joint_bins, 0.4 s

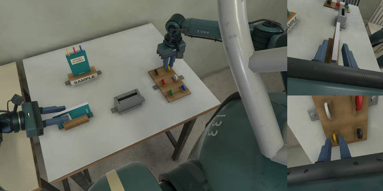R joints 72 26 -85 61 -102 78 -144, 574 -189 838, 0 2 -100, 1 100 2, 20. L joints 58 49 -81 47 -25 83 -115, 504 290 873, 0 -93 -37, -100 0 -1, 35. Torso joints 421. Base. Camera 53 215 1492, 52 -28 -81, -46 -89 2

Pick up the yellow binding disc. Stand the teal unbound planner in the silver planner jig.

127 127 128 126 128 127 127 46 126 126 128 126 128 128 126 82 128 128 128 128
